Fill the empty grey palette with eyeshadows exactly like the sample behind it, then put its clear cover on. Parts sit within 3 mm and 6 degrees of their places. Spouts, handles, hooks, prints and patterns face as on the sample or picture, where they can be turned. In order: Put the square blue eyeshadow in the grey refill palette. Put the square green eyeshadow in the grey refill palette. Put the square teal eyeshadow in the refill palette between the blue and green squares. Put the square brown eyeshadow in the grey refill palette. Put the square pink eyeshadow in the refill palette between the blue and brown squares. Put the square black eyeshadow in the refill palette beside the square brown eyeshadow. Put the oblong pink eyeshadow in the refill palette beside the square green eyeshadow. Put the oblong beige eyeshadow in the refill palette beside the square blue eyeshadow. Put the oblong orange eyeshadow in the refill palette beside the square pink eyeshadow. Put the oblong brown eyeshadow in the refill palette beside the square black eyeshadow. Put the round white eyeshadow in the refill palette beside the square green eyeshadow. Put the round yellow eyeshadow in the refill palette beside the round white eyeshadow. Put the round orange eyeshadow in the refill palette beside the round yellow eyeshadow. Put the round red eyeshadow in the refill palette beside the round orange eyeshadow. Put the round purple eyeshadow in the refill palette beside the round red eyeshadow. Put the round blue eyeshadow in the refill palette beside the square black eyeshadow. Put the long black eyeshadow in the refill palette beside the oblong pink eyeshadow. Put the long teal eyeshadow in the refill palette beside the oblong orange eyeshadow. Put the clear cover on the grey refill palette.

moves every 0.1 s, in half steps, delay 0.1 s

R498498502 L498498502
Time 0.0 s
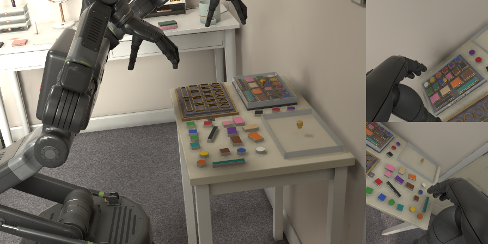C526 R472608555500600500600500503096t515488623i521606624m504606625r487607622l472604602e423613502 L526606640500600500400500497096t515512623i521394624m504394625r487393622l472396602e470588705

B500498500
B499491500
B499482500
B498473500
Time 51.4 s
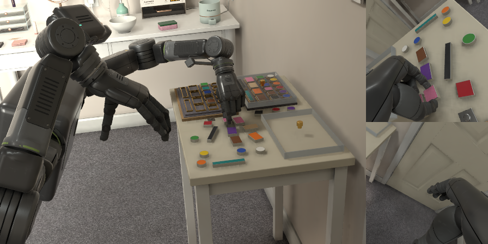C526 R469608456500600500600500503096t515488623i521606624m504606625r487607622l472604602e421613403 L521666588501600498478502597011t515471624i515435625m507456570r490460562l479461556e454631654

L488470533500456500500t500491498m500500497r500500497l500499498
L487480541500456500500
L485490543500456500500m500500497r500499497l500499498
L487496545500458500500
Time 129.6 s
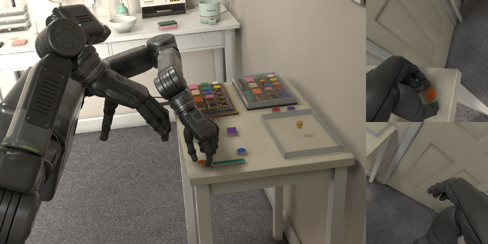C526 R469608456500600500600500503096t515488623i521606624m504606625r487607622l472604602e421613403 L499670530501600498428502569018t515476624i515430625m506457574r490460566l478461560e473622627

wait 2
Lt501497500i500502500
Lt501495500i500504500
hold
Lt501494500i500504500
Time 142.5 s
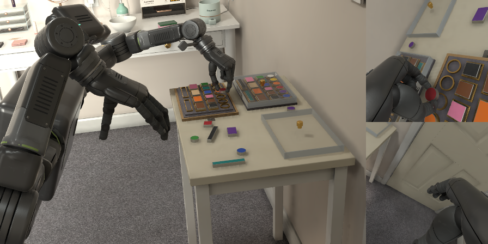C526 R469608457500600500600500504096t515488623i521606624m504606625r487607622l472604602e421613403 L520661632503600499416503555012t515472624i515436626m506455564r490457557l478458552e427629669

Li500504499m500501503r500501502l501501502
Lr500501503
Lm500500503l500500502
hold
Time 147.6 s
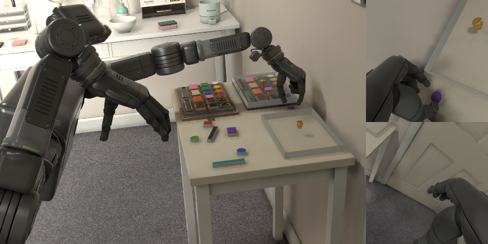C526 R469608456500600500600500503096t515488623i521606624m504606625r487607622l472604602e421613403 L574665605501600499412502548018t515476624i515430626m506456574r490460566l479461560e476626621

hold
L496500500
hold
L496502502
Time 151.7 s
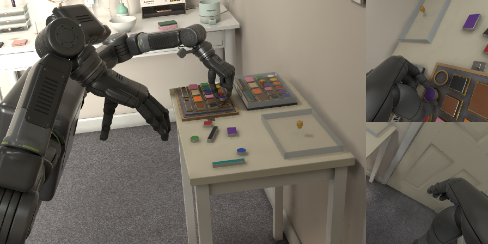C526 R469608456500600500600500503096t515488623i521606624m504606625r487607622l472604602e421613403 L520663622502600499416502555012t515472624i515436625m507455563r490458556l478459551e429629668

L498504500
hold
hold
hold
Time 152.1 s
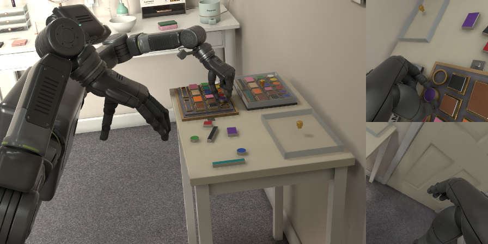C526 R469608456500600500600500503096t515488623i521606624m504606625r487607622l472604602e421613403 L520664622502600499416502555012t515472624i515436625m507455563r490458556l478459551e429629669

Lt500496499i501504499
Lt500501500i500501500
Li500499500
Lt500502500i500498500
Lt500502500i500498500
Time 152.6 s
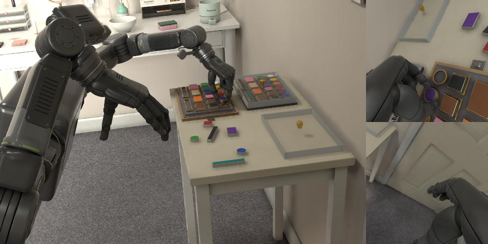C526 R469608456500600500600500503096t515488623i521606624m504606625r487607622l472604602e421613403 L520664622502600499416502555013t515473624i515435625m507455563r490458556l478459551e429629669

hold
Li500498500m500501502r500501501l500501501
Lm500501506r500503503l501502503
Lm500502507r500502506l500502505
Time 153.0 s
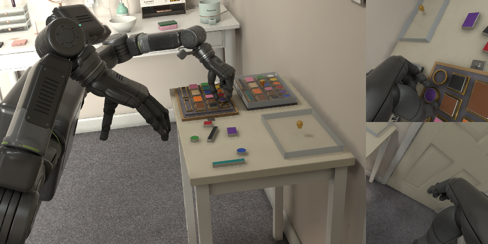C526 R469608456500600500600500503096t515488623i521606624m504606625r487607622l472604602e421613403 L520664622502600499416502555016t515475624i515433625m507455563r490458556l478459551e429629669

Lm500501507
Lm499500506r500500503l500500502
Li499499500r500500502l501500502
L498490500t500501501r500500502
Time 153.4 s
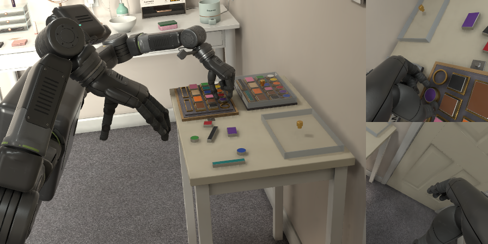C526 R469608456500600500600500503096t515488623i521606624m504606625r487607622l472604602e421613403 L520664622502600499416502555016t515475624i515431625m507457572r490460562l478461556e429629669

L498484498r500500502
L500476484m500500501r500500502l500500502
L502476466r500500502
L505480436
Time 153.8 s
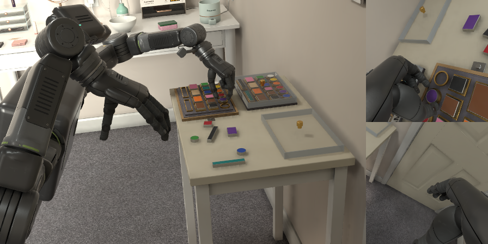C526 R469608457500600500600500503096t515488623i521606624m504606625r487607622l472604602e421613403 L520662622502600499416502554018t515476625i515430625m506457574r490460564l479461558e430629668

L508488412500498500500
L509494392500496500500e554482472
L509496386
L509496386500496500500
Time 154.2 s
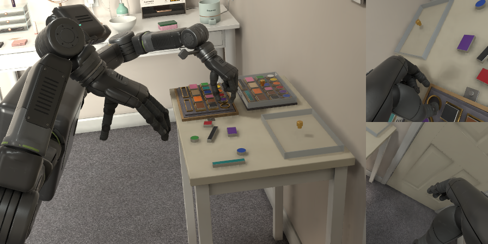C526 R469608456500600500600500503096t515488623i521606624m504606625r487607622l472604602e421613403 L521660606502600499416502553018t515476625i515430625m506457574r490460566l478461559e438627665

L509500386
L509498388498496500500
L509498388e567478441
L509496388500496498500
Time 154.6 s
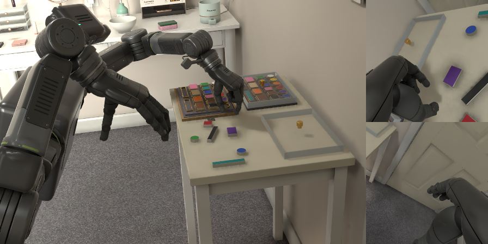C526 R469608456500600500600500503096t515488623i521606624m504606625r487607622l472604602e421613403 L523660585501600499414502552018t515476625i515430625m506457574r490460566l478461559e450624656

L509498386500496498500
L509498388
L509500390498496500500
L508502394e554486418
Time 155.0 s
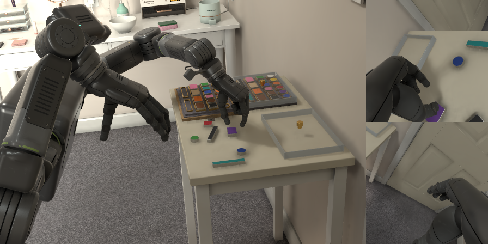C526 R469608456500600500600500503096t515488623i521606624m504606625r487607622l472604602e421613403 L526660563502600499413502549018t515476625i515430625m506457574r490460566l478461559e463620643

L507508402500496500500
L504518432
L500526462
L499522488
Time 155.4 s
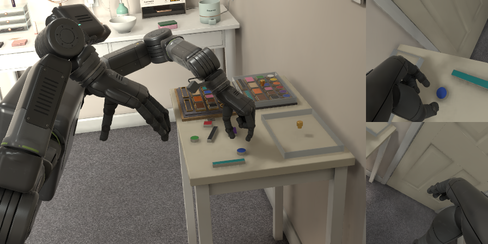C526 R469608456500600500600500503096t515488623i521606624m504606625r487607622l472604602e421613403 L527662544501600499412502548018t515476625i515430625m506457574r490460566l478461559e472618629

hold
hold
hold
hold
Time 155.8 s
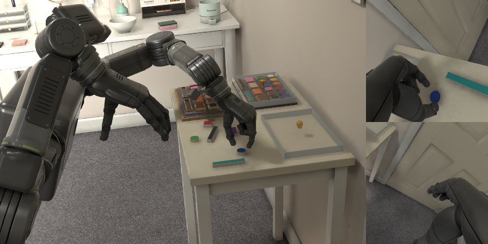C526 R469608456500600500600500504096t515488623i521606624m504606625r487607622l472604602e421613403 L527665542502600499412502548018t515476625i515430625m506457574r490460566l478461559e473620627

hold
hold
L500498504
hold
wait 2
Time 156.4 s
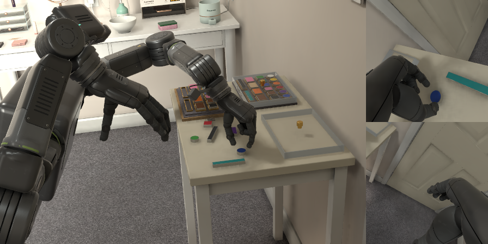C526 R469608456500600500600500503096t515488623i521606624m504606625r487607622l472604602e421613403 L527665543502600499412502548018t515476625i515430625m506457574r490460566l478461559e473620628

L498508502
L498520502
L498528502
L498524502
L498512502
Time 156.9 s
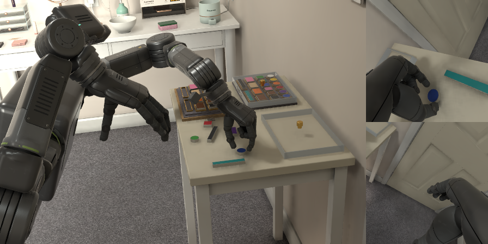C526 R469608456500600500600500503096t515488623i521606624m504606625r487607622l472604602e421613403 L527668543502600499412502548018t515476625i515430625m506457574r490460566l478461559e473622628

hold
hold
Lt500493500i500505500
hold
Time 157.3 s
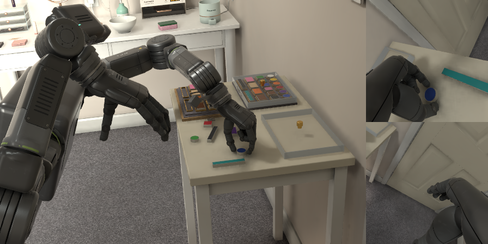C526 R469608456500600500600500503096t515488623i521606624m504606625r487607622l472604602e421613403 L527670543502600499412502548018t515476625i515430625m506457574r490460566l478461559e473623628

Li500505500
hold
Lt501495499i501505499m500499500
Lt501490497i501509497m500500497r500500497l501499498
L497492508
L496476518t501490497i501510498m500500497r500500497l501499497
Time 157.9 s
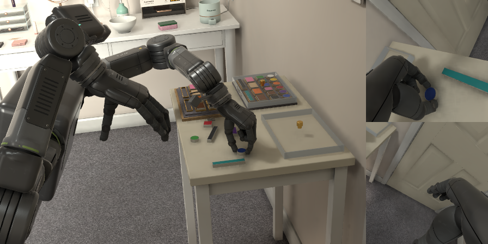C526 R469608456500600500600500503096t515488623i521606624m504606625r487607622l472604602e421613403 L527670543502600499412502548011t515471625i515434625m506456573r490460565l479461559e473623628

L495468544500502498500m500500497r500500497
L493472576m500500497r500500497l500500498e465492558
L488486601500504500500m500500497r500500497l500500498e450500579
L488492615498504500500e442506584
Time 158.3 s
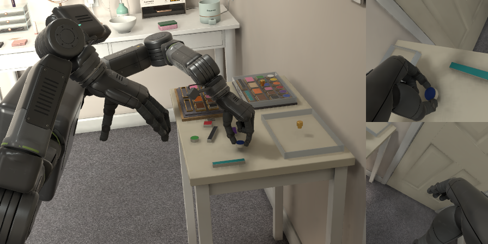C526 R469608456500600500600500503096t515488623i521606624m504606625r487607622l472604602e421613403 L527666550502600499413502548010t515470624i515434626m506457569r490460561l479460556e470621634

L486498615m500500497r500499497l500499498
L488496617500504500500
L487490613m500500497l500499498
L489482613500504500500
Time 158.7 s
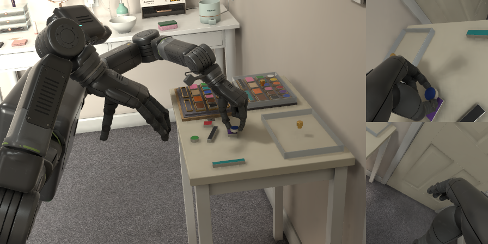C526 R469608456500600500600500504096t515488623i521606624m504606625r487607622l472604602e421613403 L525665572502600499414503550010t515470624i515434626m506457566r490459558l479459553e458623650

L489478613500504502500t500491498m500499498r499499499l500499498e436504551
L488474615500504502500e436502545
L489478611500504500500e439504539
L489484607500504500500m500499499r500499499e444510534
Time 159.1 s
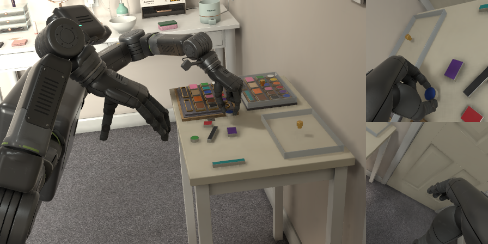C526 R469608456500600500600500503096t515488623i521606624m504606625r487607622l472604602e421613403 L523662594502600499415502553010t515471624i515435626m506456563r490458557l478458551e445625660

L491498592
L493512564502502500500
L494516536
L496510514
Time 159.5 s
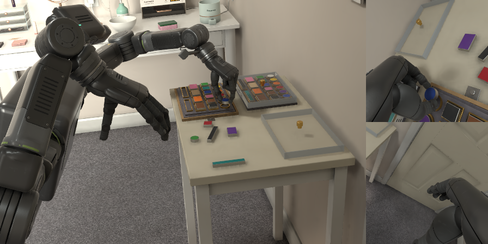C526 R469608457500600500600500503096t515488623i521606624m504606625r487607622l472604602e421613403 L521661611502600498416502554011t515471625i515435626m506455562r490458556l478458551e435627666

hold
hold
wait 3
L498498498
hold
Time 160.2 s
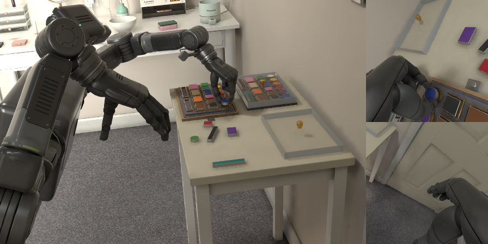C526 R469608456500600500600500503096t515488623i521606624m504606625r487607622l472604602e421613403 L521663613502600499416502555011t515471625i515435626m506455562r490458556l478458551e434628666

hold
hold
L498500500
L498504500498500500500
L498506502
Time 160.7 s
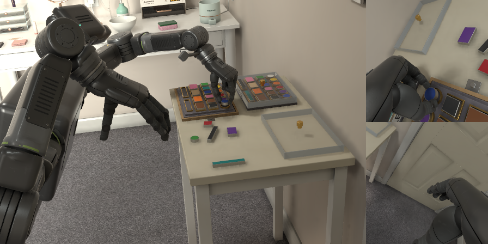C526 R469608456500600500600500503096t515488623i521606624m504606625r487607622l472604602e421613403 L521663613502600499416502555011t515471625i515435626m506455562r490458556l478458551e434628666

L498508502
hold
hold
hold
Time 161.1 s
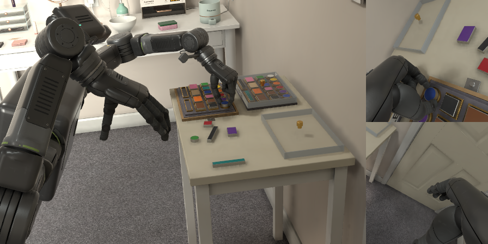C526 R469608456500600500600500503096t515488623i521606624m504606625r487607622l472604602e421613403 L521664613502600498416503555011t515471625i515435626m506455562r490458556l478458551e434628667

hold
Lt501495499i501505499
Lt501500500i500501500
L498498500t500501500i500499500
Lt500502500i500498500
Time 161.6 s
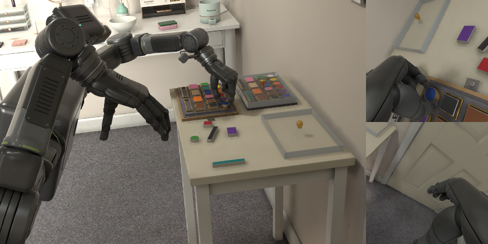C526 R469608456500600500600500503096t515488623i521606624m504606625r487607622l472604602e421613403 L521664613502600498416503555013t515472625i515434626m506455562r490458556l478458551e434628667

Lt500502500i500498500
Lt500503500i500497500
Lt500503500m500501503r500501502l500501501
Lm500501506r500503503l501503503
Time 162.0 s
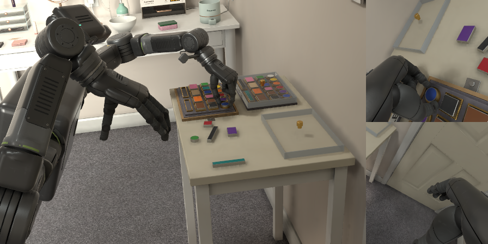C526 R469608456500600500600500503096t515488623i521606624m504606625r487607622l472604602e421613403 L521664613502600498416503555017t515475625i515431626m506455562r490458556l478458551e434629667

Lr500501506l500501504
Lm500499504r500501504l500501503
Lm500499503l500500502
Lm500500502r500500502l500500502
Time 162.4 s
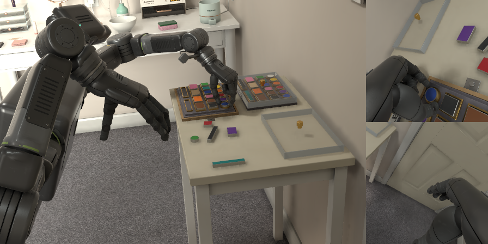C526 R469608456500600500600500503096t515488623i521606624m504606625r487607622l472604602e421613403 L521664613502600498416503555018t515476625i515430626m506455569r490460561l478460555e434629667

Lm500500502r500500502l501500502
hold
Lm500500501r500500501l501500501
Lm500501501
Ll500501501
L498496500m500501501
L498490500
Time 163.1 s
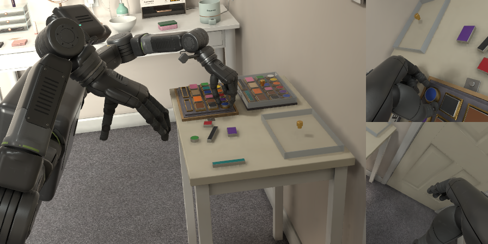C526 R469608456500600500600500503096t515488623i521606624m504606625r487607622l472604602e421613403 L521664613502600498416503555018t515476625i515430626m506456571r490460564l479461558e434629667

L496482498
L495472491500498500500m500500501r500500501
L493466477500496500500l500500501
L484470450500490500500m500500502r500500502
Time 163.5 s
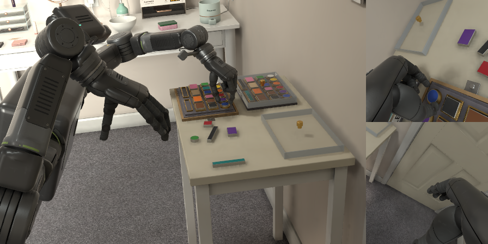C526 R469608456500600500600500503096t515488623i521606624m504606625r487607622l472604602e421613403 L520661612502600498416503554018t515476625i515430626m507457572r490460564l478461558e434628666

L475482423500484500500
L469492404502480500500l501500501e532480482
L470498398500478500500e541476475
L468500396500478500500e550472466
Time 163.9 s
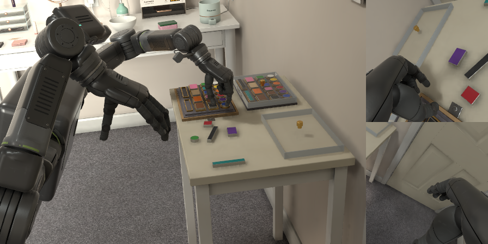C526 R469608456500600500600500503096t515488623i521606624m504606625r487607622l472604602e421613403 L516658597502600499411502545018t515476625i515430626m507457574r490460566l479461559e438625664

L468500396500478500500
L469506402500478500500
L472516412500480500500
L481528441498486500500
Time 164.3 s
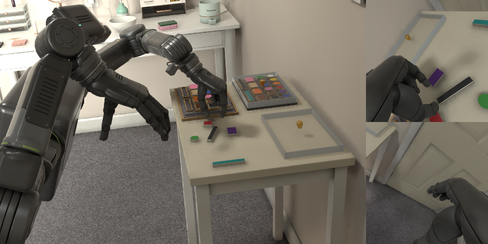C526 R469608456500600500600500503096t515488623i521606624m504606625r487607622l472604602e421613403 L511659578502600500405502532018t515476625i515430626m507457574r490460566l479461559e448620657

L489532471
L497524494
hold
L498500502500500500500
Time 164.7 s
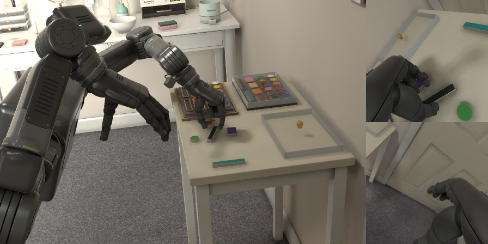C526 R469608456500600500600500503096t515488623i521606624m504606625r487607622l472604602e421613403 L509665572502600499404502527018t515476625i515430626m507457574r490460566l479461559e454621653

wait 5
L500498504
hold
hold
hold
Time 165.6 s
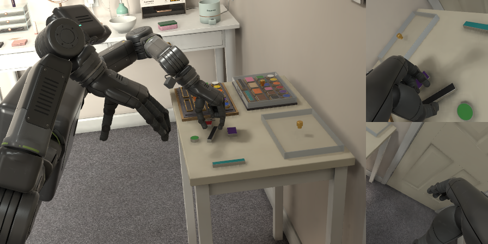C526 R469608456500600500600500503096t515488623i521606624m504606625r487607622l472604602e421613403 L509665572502600499404502527018t515476625i515430626m507457574r490460566l479461559e454621653

L498508500
L496520500
L496528500e502506498
L496524500
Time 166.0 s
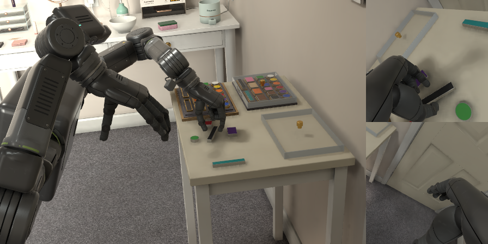C526 R469608456500600500600500503096t515488623i521606624m504606625r487607622l472604602e421613403 L509667572502600499404502527018t515476625i515430626m507457574r490460566l479461559e454622653

L498514500
hold
hold
Lt500496500i500505500
Lt500494500i500507500
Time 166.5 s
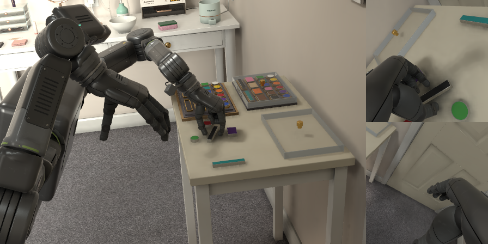C526 R469608456500600500600500503096t515488623i521606624m504606625r487607622l472604602e421613403 L509670572502600499404502527018t515476625i515430626m507457574r490460566l479461559e454623653

Lt500494500i500508500
Lt500493499i500508499
Lt500494499i501508499
Lt500494500i501507500
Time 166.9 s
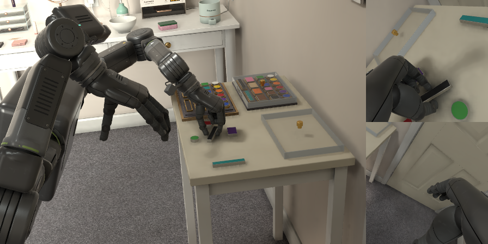C526 R469608456500600500600500503096t515488623i521606624m504606625r487607622l472604602e421613403 L509670572502600499404502527009t515471625i515438626m507457574r490460566l479461559e454623653

hold
Lt500498499i500502499
Lt501494498i501506497m500500498r500500498l500500499
Lt501492497i501508496m500500497r500500497l500500497
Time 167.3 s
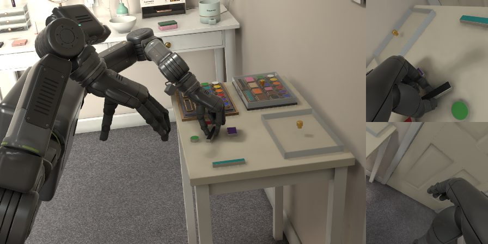C526 R469608456500600500600500503096t515488623i521606624m504606625r487607622l472604602e421613403 L509670572502600499404502527004t515469625i516443626m507457574r490460566l479461559e454623653

L498496502t501491497m500500497l501500497
L497478506500498500500t501490498i501508498m500500497r500500497
L496458514500496500500t501490498m500500497r500500497l501499497
L487448541500492500500t501491498m500500497
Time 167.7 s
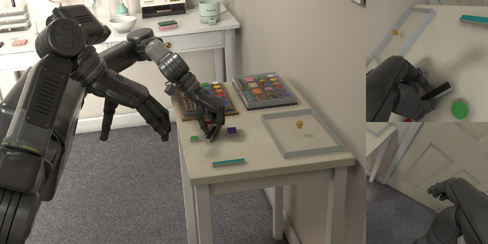C526 R469608456500600500600500503096t515488623i521606624m504606625r487607622l472604602e421613403 L509669572502600499404502527003t515468624i516443625m507457571r490460563l479461557e454623653

L477456574500488500500m500500497r500500497l500500498
L470472599500484500500m500500497r500500497l500500498
L469486609500484500500
L467494611500484500500m500500497r500499498l500499498e403516555
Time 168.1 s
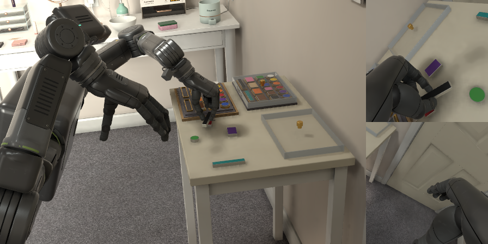C526 R469608456500600500600500503096t515488623i521606624m504606625r487607622l472604602e421613403 L505661584502600499402502520003t515467624i516443626m507456567r490460559l479460554e444621660

L467494613500484500500
L467492613500484500500
L467494611500484500500m500499498r499499499l500499499
L467496613502484500500
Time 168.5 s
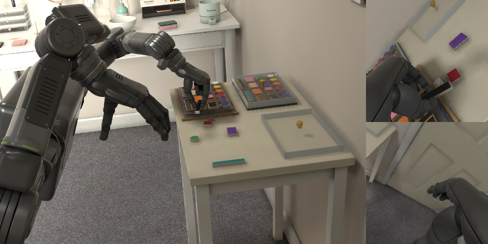C526 R469608456500600500600500503096t515488623i521606624m504606625r487607622l472604602e421613403 L499660605502600499400502509003t515467624i516443626m507456564r490459558l479460552e425625670

L467494611502484500500
L467494611500484500500r500499499
L467494611500482500500
L469496609500484500500
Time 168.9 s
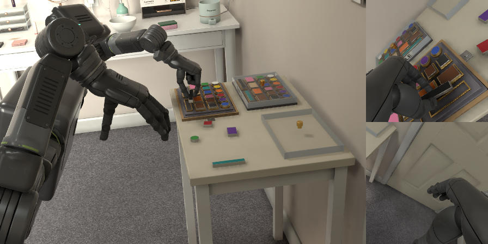C526 R469608456500600500600500503096t515488623i521606624m504606625r487607622l472604602e421613403 L493660626502600500400502499003t515467624i516443626m507455563r490459557l478459551e407631674

L470502599502486500500
L477512574502490500500e452518498
L485520545e470516498
L494516519500498500500
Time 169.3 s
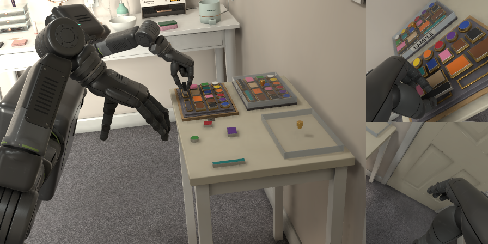C526 R469608457500600500600500503096t515488623i521606624m504606625r487607622l472604602e421613403 L488660645502600500401502489003t515467624i516443626m507455563r490458556l478459551e393634674

hold
L498498500
hold
hold
